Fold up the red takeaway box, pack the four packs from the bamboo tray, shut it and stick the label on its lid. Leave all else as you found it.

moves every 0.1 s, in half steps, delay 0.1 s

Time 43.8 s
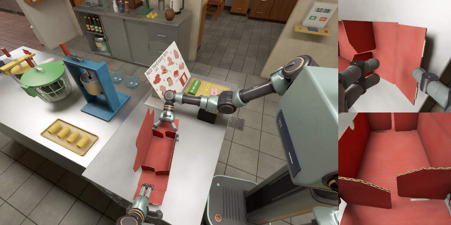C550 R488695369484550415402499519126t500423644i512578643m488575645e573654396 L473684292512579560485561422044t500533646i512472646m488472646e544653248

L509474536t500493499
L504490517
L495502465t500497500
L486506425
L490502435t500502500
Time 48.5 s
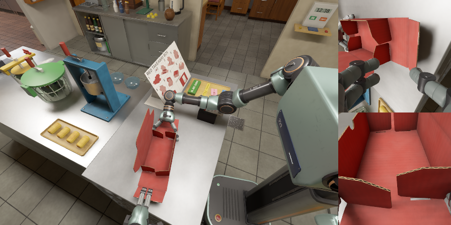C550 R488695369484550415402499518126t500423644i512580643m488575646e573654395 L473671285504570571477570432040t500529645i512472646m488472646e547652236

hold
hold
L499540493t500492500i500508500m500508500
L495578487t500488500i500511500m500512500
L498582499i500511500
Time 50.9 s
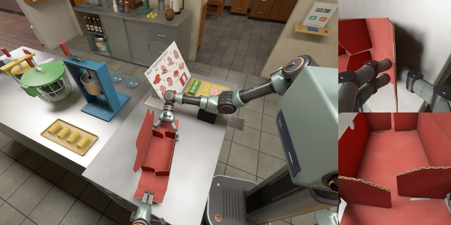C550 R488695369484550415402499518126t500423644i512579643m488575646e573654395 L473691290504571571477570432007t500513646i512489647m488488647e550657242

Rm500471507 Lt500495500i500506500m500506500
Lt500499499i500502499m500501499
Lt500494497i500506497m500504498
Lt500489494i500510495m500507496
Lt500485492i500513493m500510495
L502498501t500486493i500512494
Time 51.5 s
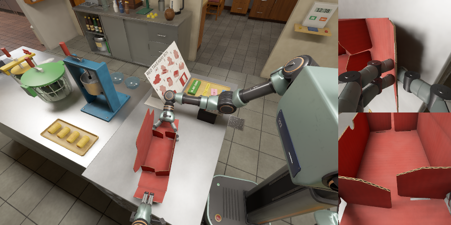C550 R488695369484550415402499518126t500423644i512579643m488575646e573654395 L473691290504570571477570432000t500509645i512492647m488494646e550657242

Li500513494
hold
hold
L503474508488498504500
L506450518476498505500
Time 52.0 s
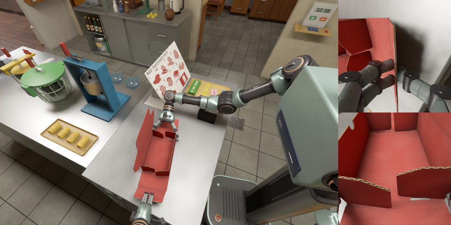C550 R488695369484550415402499518126t500423644i512579643m488575646e573654395 L473691290504571570478569431000t500508645i512493647m488495645e550657242

L508442527474498505500
L510446534479498504500
L509448541486498503500
L508454542490498503500
L510460545493500501500
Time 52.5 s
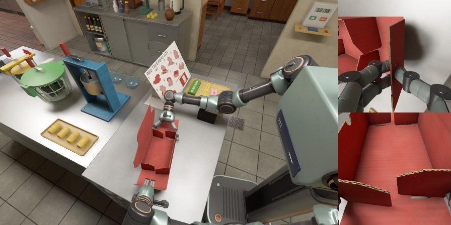C550 R488695369484550415402499518126t500423644i512580643m488575646e573654395 L475677298499583556477554419000t500508644i512493647m488494646e549657251

L512464550493500501500m500511495
L512470555493500501500
L515476558493500501500t500488495m500514493
L514482560493500501500
L513488557495498502500
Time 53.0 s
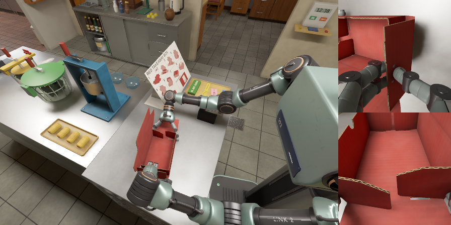C550 R488695369484550415402499518126t500423644i512579643m488575646e573654395 L477670312498587549477547415000t500507644i512493647m488492647e548656267

L513492548496498500500
L509498536
L505500519498500499500
Lt500490496m500515493
hold
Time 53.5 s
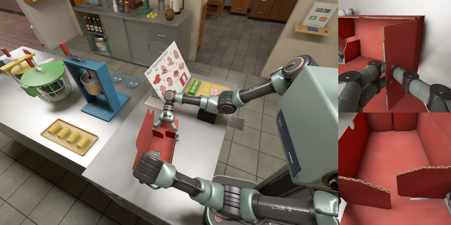C550 R488695369484550415402499518126t500423644i512579643m488575646e573654395 L479668321497589545477544413000t500507644i512492647m488491647e549654279

hold
L503498503504500500500t500495498i500507497m500508497
L505494509509502499500t500499500i500501500m500501500
L506488511509502499500t500501500i500499500m500499500
L505488504509500499500t500503500i500498499m500498499
L500494478514502497500t500504500i500497499m500497499
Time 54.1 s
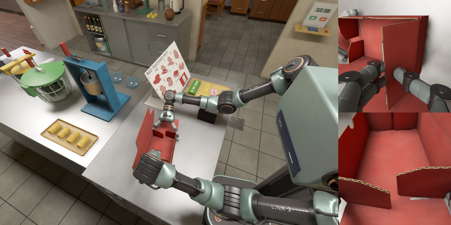C550 R488695369484550415402499518126t500423644i512579643m488575646e573654395 L480667322497587549477547415001t500508644i512490648m488489648e549654279

L493504449519502495500t500509500i500491498m500493498
L489512433524502495500t500519500i500482498m500483498
L489518433526504495500t500524500i500480499m500482499
L491524438523504497500t500516501i500486500m500487500
L490528440520502498500t500506501i500494501
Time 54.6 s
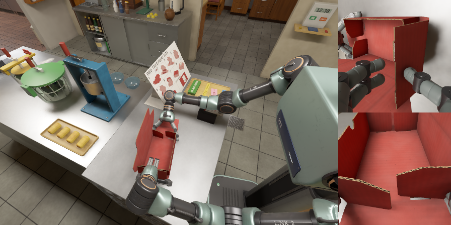C550 R488695369484550415402499518126t500423644i512579643m488575646e573654395 L478669311502578563477561425033t500526645i512476646m488476646e548657261

L489516433514502497500
L487502421t500498500
L484492413
L485488416
L492490447
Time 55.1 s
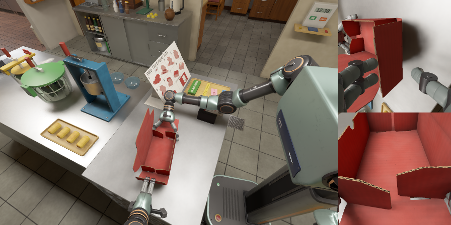C550 R488695369484550415402499518126t500423644i512579643m488575646e573654395 L475672294504571571477569432045t500532645i512470647m488470646e547654241

hold
hold
hold
L502498501
L501502498
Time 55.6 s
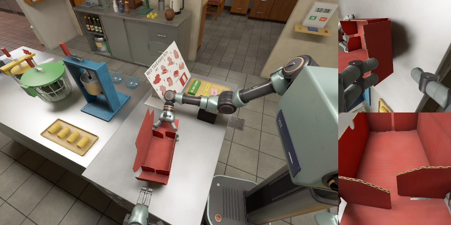C550 R488695369484550415402499518126t500423644i512579643m488575646e573654395 L473671285504571571477569432044t500531645i512470647m488470646e547652236

L499526491504500500500
L500550485507500499500
L500562478507500499500
L501560487507502499500
L509540532512502498500
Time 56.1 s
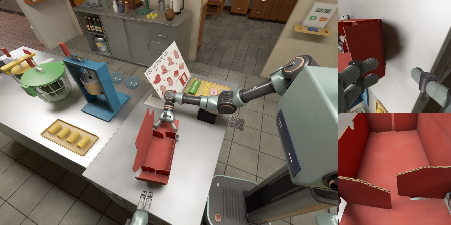C550 R488695369484550415402499518126t500423644i512579643m488575646e573654395 L473680282505568573478572435044t500531645i512470647m488470646e548653235

L516512578516502498500
L521498597516502498500
L522492593512502496500
L519490586510500497500
L517488579
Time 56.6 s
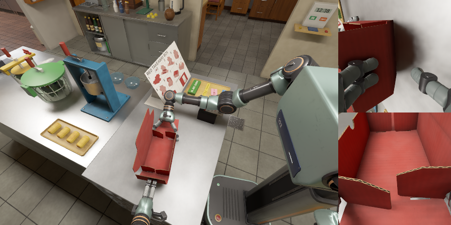C550 R488695369484550415402499518126t500423644i512579643m488575646e573654395 L476684300508558581478580444044t500531645i512470647m488470646e550657245

L516488571497500501500
L514488566492500503500i500500499
L512496555485496511500
L510508545478494517500
L506514528476494522500
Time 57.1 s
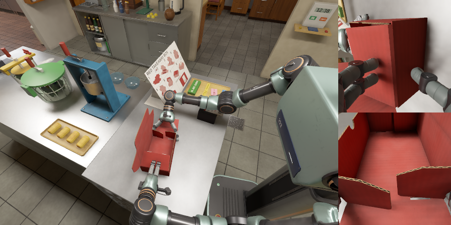C550 R488695369484550415402499518126t500423644i512579643m488575646e573654395 L479682317507560580477579443044t500531645i512470646m488470646e554661258

L501518513477494525500
L499520508479494524500
L500520506482494523500
L500512504488496514500i500502501
hold
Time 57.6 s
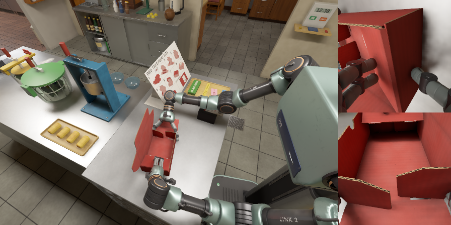C550 R488695369484550415402499518126t500423644i512579643m488575646e573654395 L479687322487575565466558426045t500531645i512468646m488470646e562664269

Lt500498500i500502500m500502500
Lt500494499i500504499m500504499
hold
Li500505499
Lm500502500
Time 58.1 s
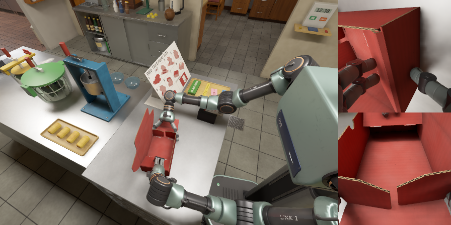C550 R488695369484550415402499518126t500423644i512579643m488575646e573654395 L479688322485576563466555424042t500529645i512468646m488473646e563665270

Lt500498500i500503500m500500501
hold
R501500492 L497504492494502510500t500496499i500505499m500501500
R501500483 L489510480486504523500
R499502476 L483514473482504529500t500496499i500507499m500503499
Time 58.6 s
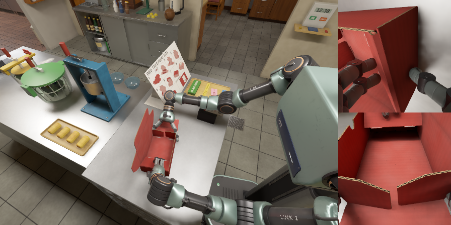C550 R488695368483550415402499519126t500423644i512579643m488575646e573654395 L478689321481577561462551423039t500528645i512469646m488474646e563665270

R499500476 L482512471481502531500t500496500i500505500
R497500475 L484512472478502532500t500496500i500506500m500503500
R497502475 L484510476478504532500t500495499i500506499m500504499
R499500482 L489506485484502524500t500495499i500508499m500505500
Lt500494499i500508499m500505500
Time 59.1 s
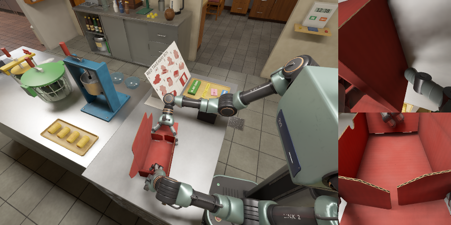C550 R487695362483550415402499519126t500423644i512579643m488575646e573655392 L473692314461579547449524417029t500521644i512473646m488478645e570667271

Lt500494499i500508499m500505500
Lt500494499i500508499m500506499
R503498499500500500500 Lt500493498i500509498m500506498
Lt500493498i500510498m500506498
Lt500493498i500510498m500506499
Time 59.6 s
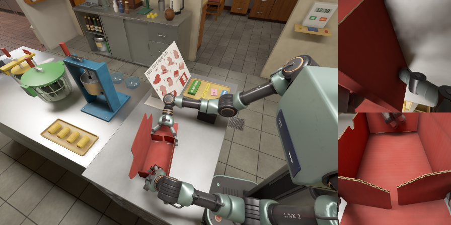C550 R486695362483550415402499519126t500423644i512579643m488575646e573655391 L472692314459579546449522417014t500514643i512480646m488486644e571668272

Lt500492498m500506499
Lt500491497i500510497m500506499
Lt500493498i500508498m500504499
R500498494 L499498497498502506500t500498500i500504500m500500501
R500500485500498500500 L493500491491504518500t500500501i500501500m500498501
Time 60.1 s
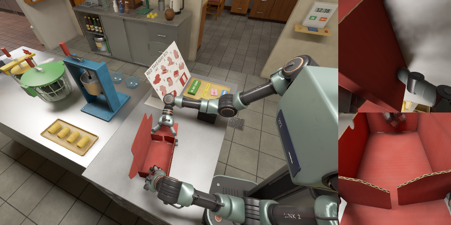C550 R486695362483550415402499519126t500423644i512579643m488575646e573655391 L472692314459579545449521417009t500512643i512483646m488489644e571668272

R499500480 L492502488486502523500t500501501i500501500m500498501
R503500486m500470507 Lt500501501m500498501
R505500493 Lt500501500i500501499
Lt500501500i500501500m500498501
R503500497501496498500 Lt500501500
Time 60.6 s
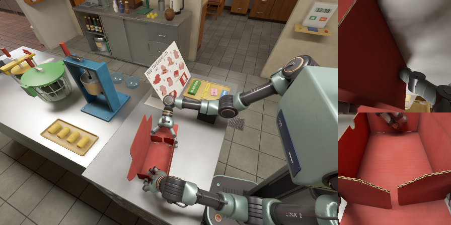C550 R486695359483550415402499520126t500423644i512579643m488575646e573656389 L471692312451577541446510416014t500515645i512481646m488486646e575668273

Lt500501500i500501500m500498500
Li500501500
Lt500501500
L501498498
L499500497t500499500
Li500503499m500501500
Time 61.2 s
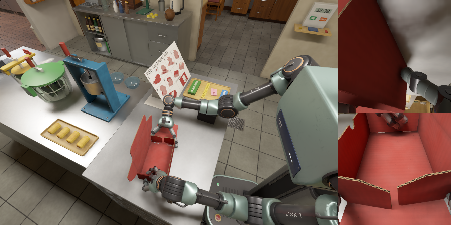C550 R486695359483550415402499519126t500423644i512579643m488575646e572655389 L471693312451577541446510416018t500517645i512480647m488484646e575668273

Lt500498500
hold
hold
R503500497t500512504i500496502m500483505 Lt500498500i500504499m500501500
Rt500501500i500499500m500498500 L500500496t500494498i500507498m500504499
R504500495t500499499i500501499m500501499 Lt500490496i500510497m500508498
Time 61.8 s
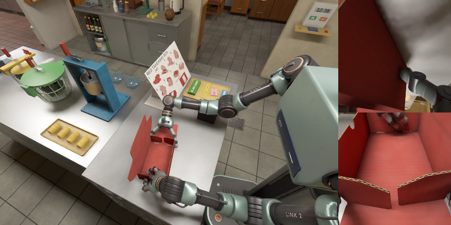C550 R486695359484550415402499519126t500423644i512580643m488576645e572655389 L471693312451577541446510416015t500516645i512481647m488485646e575668273

Rt500497499i500502499m500502499 L500500496m500507498
Rt500497498i500503498m500503499 L499498497t500492497i500511497m500506498
R502498496t500493496i500506496m500506497 L501498498t500491497i500511497m500506498
Rt500494496i500506496m500506496 Lt500489495i500512496m500507497
Ri500503498 Lt500488495m500508497
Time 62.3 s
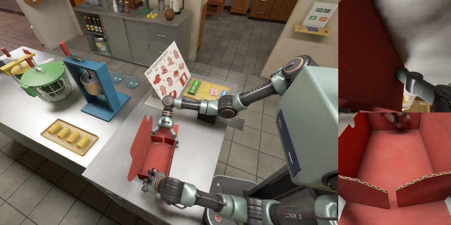C550 R486696358485550415402500518126t500417641i512584640m488581643e572655389 L470693311451577541446510416005t500511643i512486646m488491645e574668272

Rt500498499i500499501m500502498 Lt500487494i500512496m500509496
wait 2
Lm500509497
hold
R503496499
hold
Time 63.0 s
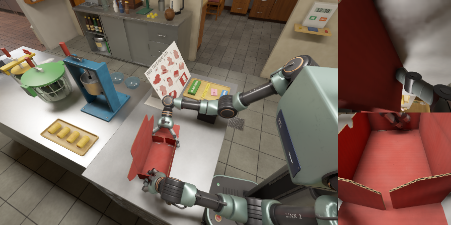C550 R486696358485550415402500518126t500414639i512585640m488584640e572655389 L470693311451577541446510416002t500509643i512488645m488492645e574668272

hold
hold
Rt500509505i500492505m500494504 L504500500500504511500t500490496i500508497m500507497
Rt500513507i500489507m500490507 L504502500501506520500t500493498i500506498m500505498
Rt500502501i500489506m500490506 L507506499501508524500t500494498i500505498m500504498
Ri500501500m500501500 L505510498499508523500t500493497
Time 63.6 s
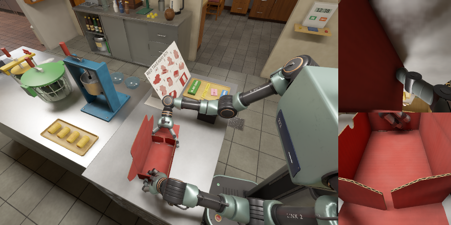C550 R486696358485550415402500518126t500418641i512580643m488580643e572655389 L470693311447574542444506417003t500510644i512488645m488493645e577669272

Rt500502501i500499500m500502499 L505520498500506515500t500491497
Rt500510505i500499500m500500499 L503526497501504509500t500491496
Rt500511505i500494502m500495501 L503530497i500505499m500501500
Rt500511505 L503536497
Rt500514506i500490504m500492503 L503536497
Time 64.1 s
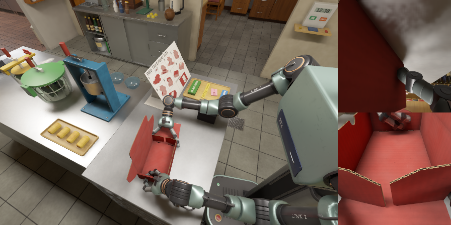C550 R487695359485550415402500518126t500418641i512577645m488576645e572655389 L470694311440568542442499418003t500511644i512488645m488494644e582670272

Rt500515507i500490505m500493504 Lt500492497i500506498
Ri500490504m500494503
Ri500492503m500496502
Li500504498
R497498497499500502500 L508526497
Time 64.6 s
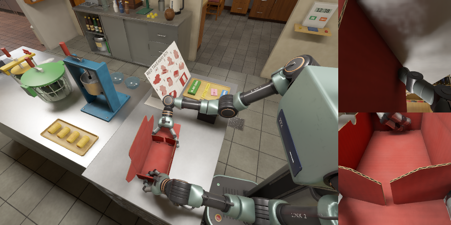C550 R487695359485550415402501518126t500418642i512574646m488572647e572655389 L470695311440569540443499418004t500512645i512489646m488494644e581670272

L507532499
L507538499
L507538499
L507538499
hold
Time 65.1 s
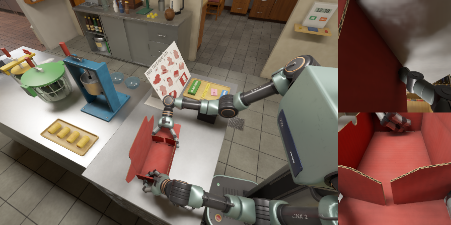C550 R487695358485550415402501518126t500418642i512574646m488572647e572655389 L470695311439568541443499418004t500513645i512489645m488494644e582670272

hold
L507532499t500495499i500502500
L507524499t500501500i500501500
L507518499t500501500i500498500m500498500
L507512499t500502499i500496500m500497500
L506504496t500502499i500494500m500495500
R500498500 L506496496i500494501
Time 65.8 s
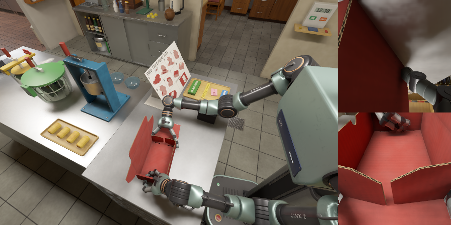C550 R486695358485550415402501518126t500418642i512574646m488572647e572655389 L470695311440569541443499418009t500517645i512489644m488493644e582670272

L503492497503504497500i500495501
L501488498505500489500i500497501
L499486497504496480500
L500486500502494475500
Rt500513505i500490504m500494502 L500490500501496483500
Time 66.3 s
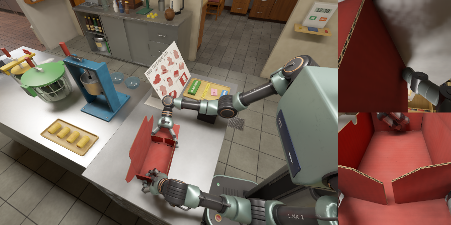C550 R486695358485550415402500518126t500420643i512575645m488573647e572655389 L470693311447574542444507417015t500518645i512483645m488490644e578670272

hold
L503498499501500498500i500501500
hold
Li500502500
Rt500515506i500487505m500491503 Lt500502501i500497501m500495502
Rt500522507i500481506m500485504 L499500497t500500501i500499501m500493502
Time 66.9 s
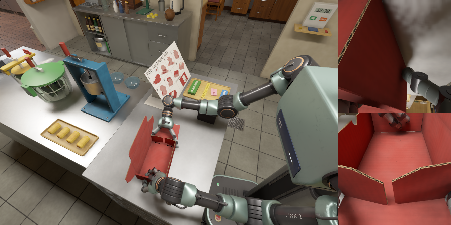C550 R486695358484550415402500518126t500420643i512576645m488573646e572655389 L470693311451577541446510417015t500518645i512483645m488490644e574668272

Rt500523507i500480506m500484504 L495498496500502500500t500500501i500499502
L494498498500504500500i500501501m500496501
Ri500482505 L496498498500506500500
Ri500484505m500486504 L496500498
Rt500521507i500486505m500488504 L496498498499504502500
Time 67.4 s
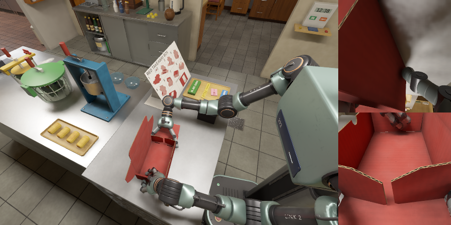C550 R486695358484550415402500518126t500420643i512573646m488572647e572655389 L469693311453577543443511418019t500518646i512481647m488483646e572668271

Rt500520507i500487505m500489504 L496498498i500502499
Rt500518507i500487505 L496498498500504500500
Li500503499
Rt500519506i500485505
Rt500521507i500483505m500487504
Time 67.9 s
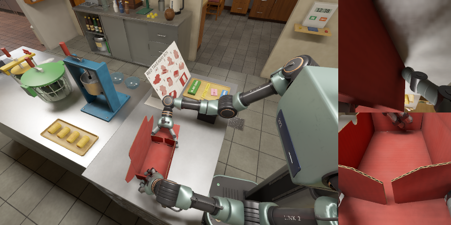C550 R486696358484550415402500518126t500420643i512574646m488572647e572655389 L468693311454577544441510420019t500518646i512482647m488483646e570668270

Rt500522507m500486504
Rt500516506i500487504m500489503 L501498498t500495500i500501500m500504500
Rt500505502i500496501m500496501
Rt500499500i500502500m500501500 Lt500494500i500501500m500505500
R503498499t500498499i500503499m500502499 L499500497t500494500i500501500m500505500
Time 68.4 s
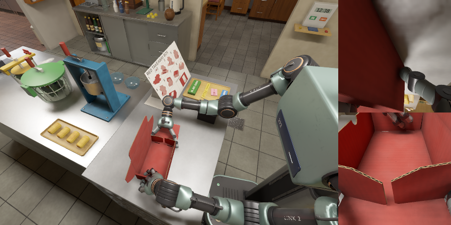C550 R486696358484550415402500518126t500419642i512574646m488573647e572655389 L468693311454577544441510420014t500515646i512482647m488486646e570668270

R502498496t500497498i500504499m500504498 L500500496t500499500m500505500
Rt500498498i500503499m500504498 Lm500505500
Rt500494495i500508494m500510494 L501500498m500505500
Rt500496496i500508494 Lt500498499m500501500
Rt500498498 L501498498t500488495i500508497m500506497
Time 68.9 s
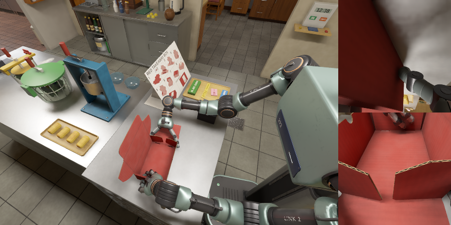C550 R486696358484550415402500518126t500413638i512582642m488580643e572655389 L467693310454577544441510420010t500514646i512483647m488491647e570668269

Rt500502501i500502499 Lt500480490i500515494m500513493
Ri500499501 Lt500475486i500519491m500519490
Lt500477487i500518492m500520490
Rt500502502 Lt500477486i500518492m500520489
Rt500502502 Lt500477486i500519492m500521489
Rt500503502
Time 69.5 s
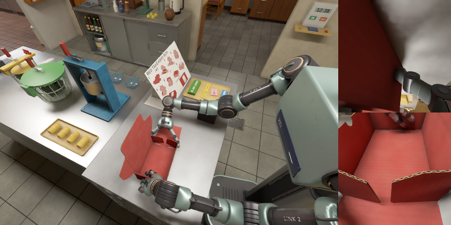C550 R486696358485550415402500518126t500413638i512585640m488584640e572655389 L467693310454577544441510420001t500508644i512487645m488492646e570668269

Rt500503502
Rt500503502
Rt500503502
Ri500496502m500497502 L504498500501502503500t500479488i500517492m500518490
Rt500502501i500488507m500489507 L504502500500504511500t500483492i500513495m500514493
L504504500501506518500t500486494i500510496m500512495
Ri500490505m500489505 L507506499502506522500t500489495i500509497m500510496
Rt500506503i500503498m500501499 L505512498501508524500t500490495i500507497
